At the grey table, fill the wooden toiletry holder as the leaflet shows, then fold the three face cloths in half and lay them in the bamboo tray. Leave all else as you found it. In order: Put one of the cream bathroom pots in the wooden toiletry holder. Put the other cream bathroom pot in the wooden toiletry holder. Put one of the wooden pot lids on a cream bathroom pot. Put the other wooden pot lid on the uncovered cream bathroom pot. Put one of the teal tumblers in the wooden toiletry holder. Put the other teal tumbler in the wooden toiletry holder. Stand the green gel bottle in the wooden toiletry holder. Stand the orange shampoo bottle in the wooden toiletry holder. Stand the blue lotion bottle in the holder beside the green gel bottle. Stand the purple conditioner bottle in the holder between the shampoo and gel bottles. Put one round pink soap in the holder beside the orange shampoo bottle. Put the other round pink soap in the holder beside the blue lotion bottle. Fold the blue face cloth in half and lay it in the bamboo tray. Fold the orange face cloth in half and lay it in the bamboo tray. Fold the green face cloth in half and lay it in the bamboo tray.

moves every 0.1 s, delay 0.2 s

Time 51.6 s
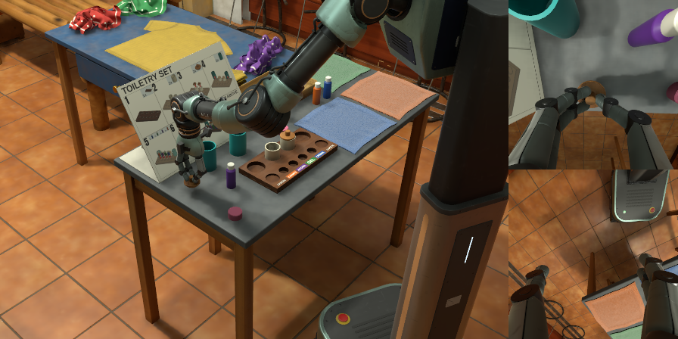C537 R687730668500600500408500462126t500425646i512574647m488574647e745636628 L462766596500600500574500433005t500511645i512489646m488488647e509678539

L507472503
L514474507
L521479512
L527487516
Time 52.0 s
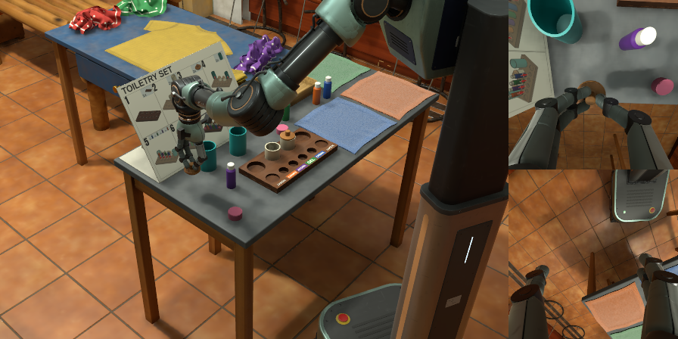C537 R687730668500600500408500462126t500425646i512574647m488574647e745636628 L464754598500600500574500433005t500511645i512489646m488488647e506673533

L530493518
L531497519
L532499519
L533499519
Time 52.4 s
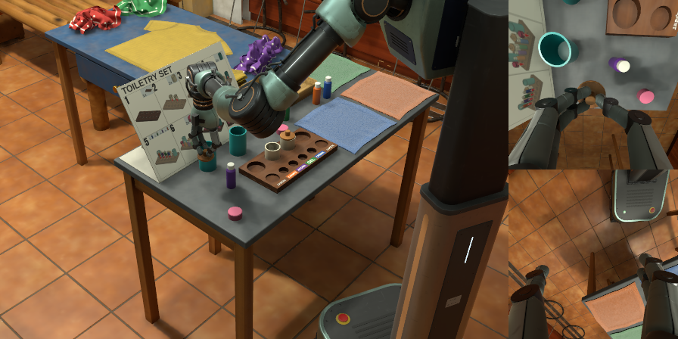C537 R687730668500600500408500462126t500425646i512574647m488574647e745636628 L476749605500600500574500433005t500511645i512489646m488488647e510677535

L534499520
L532500519
L532500519
L532499519
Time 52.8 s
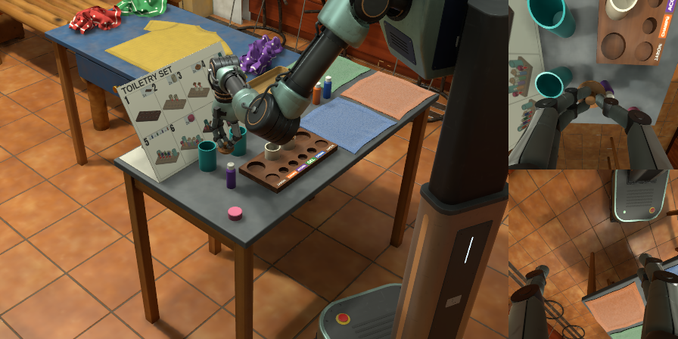C537 R687730668500600500408500462126t500425646i512574647m488574647e745636628 L490749614500600500574500433005t500511645i512489646m488488647e520686541

L531499518
L530499518
L529500517
L528500517
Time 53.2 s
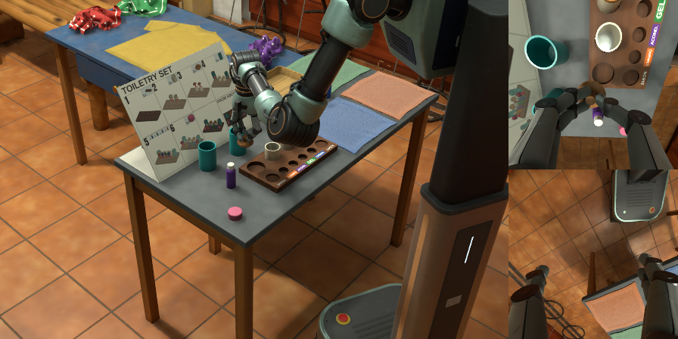C537 R687731668500600500408500462126t500425646i512574647m488574647e745636628 L504749622500600500574500433005t500511645i512489646m488488647e533694549

L526500515
L523504513
L519509511
L513514507
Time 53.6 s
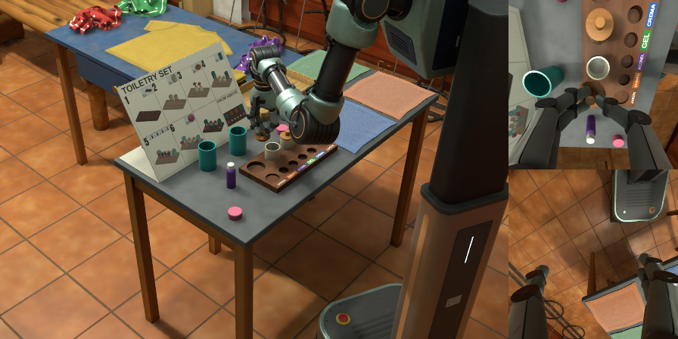C537 R687731668500600500408500462126t500425646i512574647m488574647e745636628 L516750630500600500574500433005t500511645i512489646m488488647e546698557

L507518503
L502517500
L500515499
L500508499
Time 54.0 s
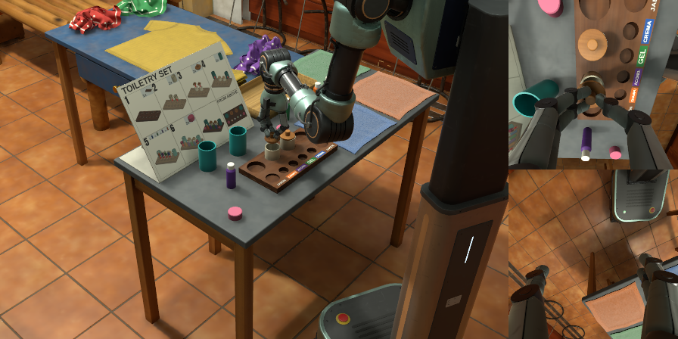C537 R687731668500600500408500462126t500425646i512574647m488574647e745636628 L521756633500600500574500433005t500511645i512489646m488488647e551699559

hold
hold
hold
hold
L499500499
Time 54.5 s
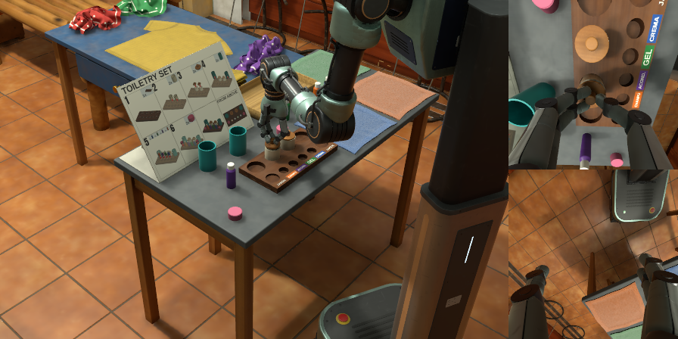C537 R687731668500600500408500462126t500425646i512574647m488574647e745636628 L521759633500600500574500433005t500511645i512489646m488488647e551699559

L499501499
L499502499
hold
L500501499
L500502499
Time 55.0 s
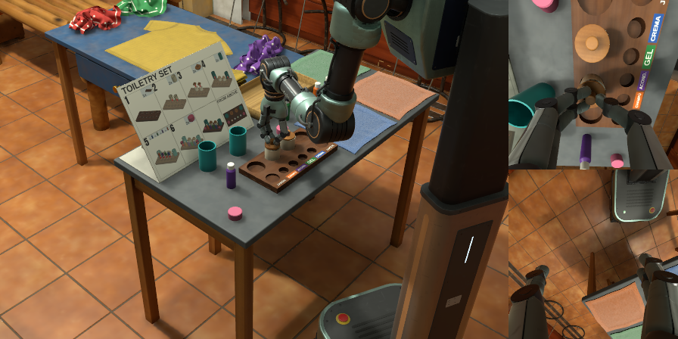C537 R687731668500600500408500462126t500425646i512574647m488574647e745636628 L520760633500600500574500433005t500511645i512489646m488488647e551699559

L500502499
L500502499
L500502499
L499502499
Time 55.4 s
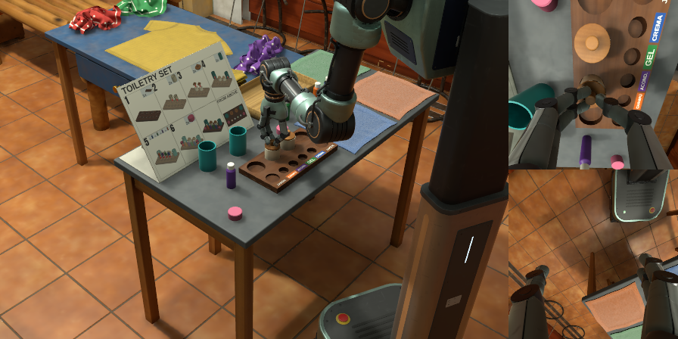C537 R687731668500600500408500462126t500425646i512574647m488574647e745636628 L521761633500600500574500433005t500511645i512489646m488488647e551699560

hold
L500499499t500494497m500506498
hold
hold
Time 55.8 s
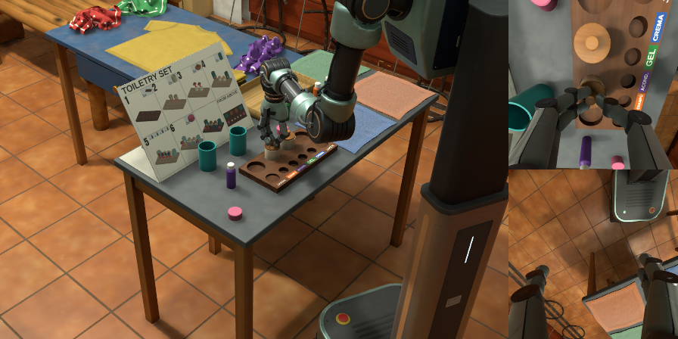C537 R687731668500600500408500462126t500425646i512574647m488574647e745636628 L521761633500600500574500433005t500511645i512489646m488488646e551699560

hold
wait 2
Lt500495498i500503499m500504498
L499500499t500498500i500501500m500501500
Lt500501500i500499500m500499500
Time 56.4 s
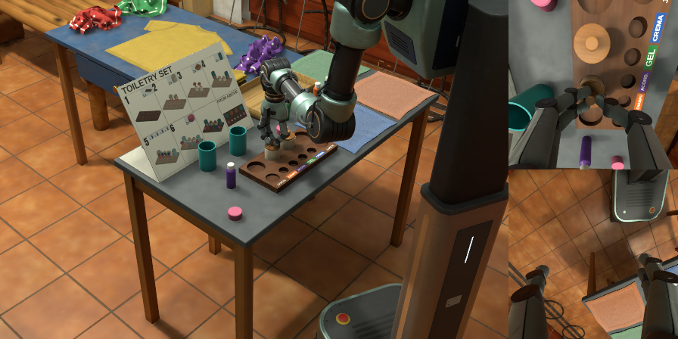C537 R687731668500600500408500462126t500425646i512574647m488574647e745636628 L521762633500600500574500433005t500511645i512489646m488488646e551699560

Lt500502500i500498500m500498500
Lt500503500i500496500m500497500
Lt500504500i500495500m500495500
Lt500508500i500491500m500492500
Li500494500m500494500
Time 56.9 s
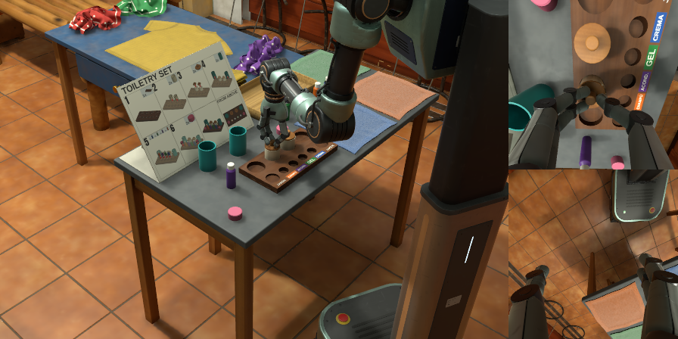C537 R687731668500600500408500462126t500425646i512574647m488574647e745636628 L521762633500600500574500433011t500514645i512486646m488486647e551699560

Lt500505500
Li500499501m500499500
hold
hold
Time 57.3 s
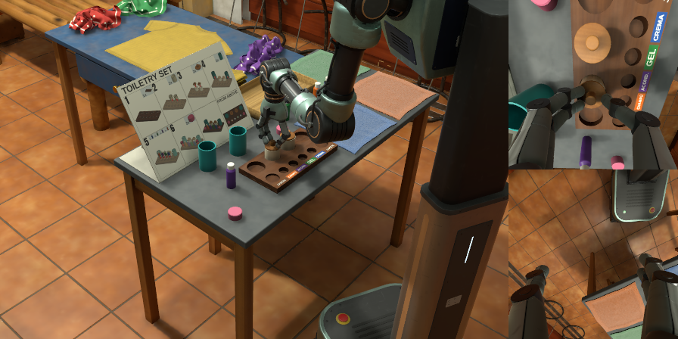C537 R687731668500600500408500462126t500425646i512574647m488574647e745636628 L520762633500600500574500433025t500521645i512479646m488480647e551699560

L500494499t500509500i500492500m500492500
L500489499t500517500i500482500m500483500
L500486499t500520500i500479500m500480500
L499484499i500485500m500485500
L495483501t500508500
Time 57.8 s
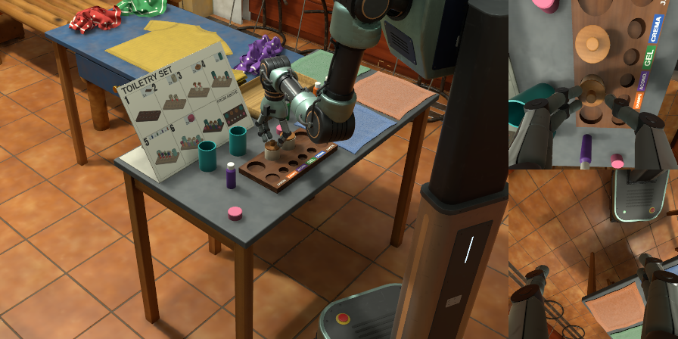C537 R687731668500600500408500462126t500425646i512574647m488574647e745636628 L521759633500600500574500433046t500532646i512469647m488470647e551699559

L491483503
L485489506
L481494508
L478497509
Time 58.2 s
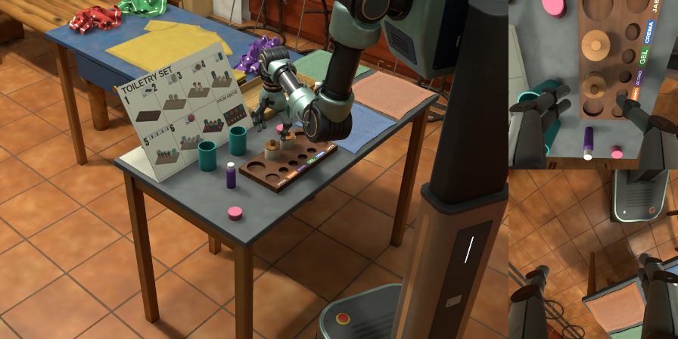C537 R687731668500600500408500462126t500425646i512574647m488574647e745636628 L517752635500600500574500433067t500543646i512458647m488459647e547698561

L477498510
L477499510
L478499509
L479499509
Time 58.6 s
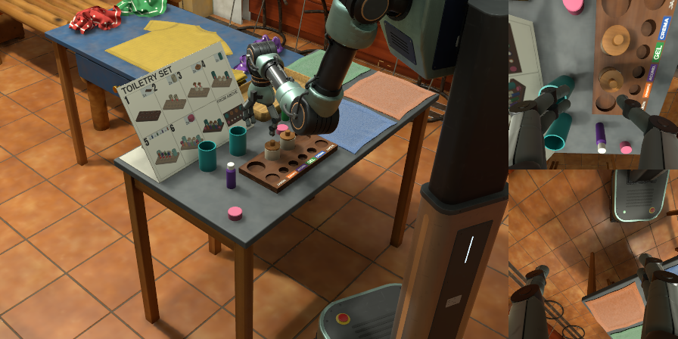C537 R687731668500600500408500462126t500425646i512574647m488574647e745636628 L509751639500600500574500433067t500543646i512458647m488459647e539695567

L479499509
L480500509
L481501508
L485504506
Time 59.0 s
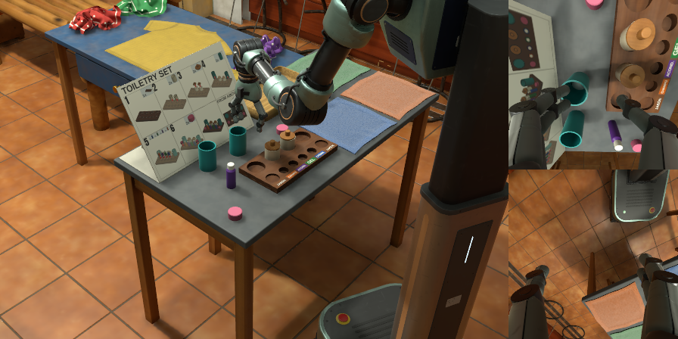C537 R687731668500600500408500462126t500425646i512574647m488574647e745636628 L499751643500600500574500433067t500543646i512458647m488459647e533692572

L490508504
L494510502
L498509500
L500505499
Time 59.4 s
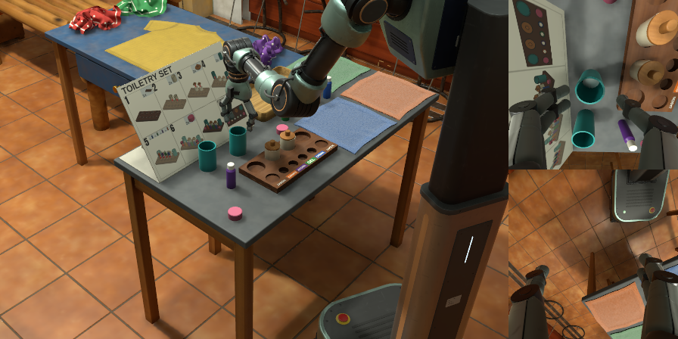C537 R687731668500600500408500462126t500425646i512574647m488574647e745636628 L494754646500600500574500433067t500543646i512458647m488458647e530690576

hold
hold
hold
hold
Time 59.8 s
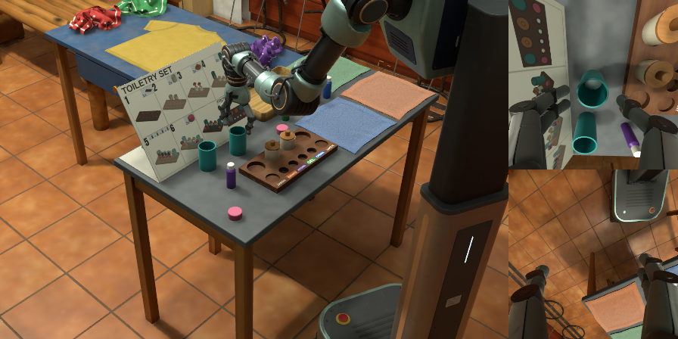C537 R687731668500600500408500462126t500425646i512574647m488574647e745636628 L493756646500600500574500433067t500543646i512458647m488458647e531690576

L500507499t500498500i500501500m500501500
L500515499t500495500i500504500m500504500
L500516499t500499500i500501500m500501500
L500513499t500495499i500504499m500504499
L500508499t500500499i500501500m500501500
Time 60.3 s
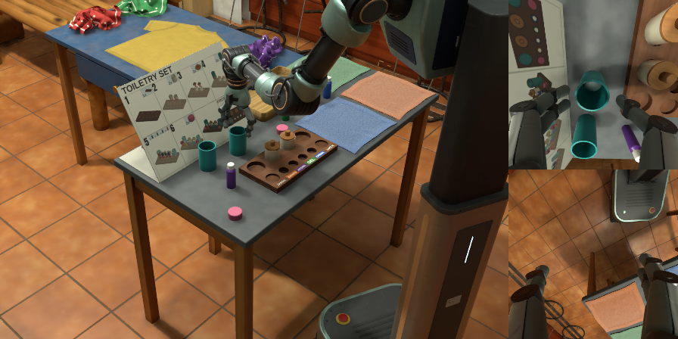C537 R687731668500600500408500462126t500425646i512574647m488574647e745636628 L493760646500600500574500433063t500540646i512460647m488460647e531690577

Lt500501500
Lt500502500m500499500
hold
Lt500496500i500504500m500504500
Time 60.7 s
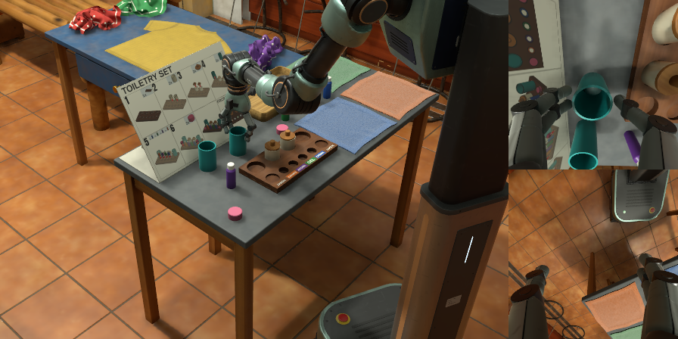C537 R687731668500600500408500462126t500425646i512574647m488574647e745636628 L494763646500600500574500433062t500540645i512461647m488461646e532690578

Lt500488500i500512499m500512500
hold
Lt500498500i500502500m500502500
Lt500496499i500503499m500503499
Lt500490498i500506499m500506499
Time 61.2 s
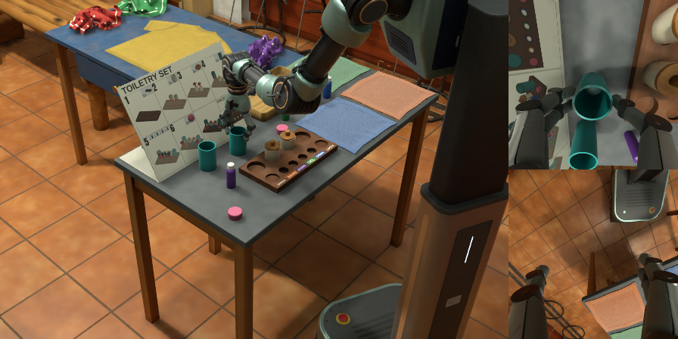C537 R687731668500600500408500462126t500425646i512574647m488574647e745636628 L493763646500600500574500433049t500534646i512468647m488468647e532690578

Lt500487497i500509498m500509498
hold
Lt500487497i500511498m500511498
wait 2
L500494499
L500488499
L500483499
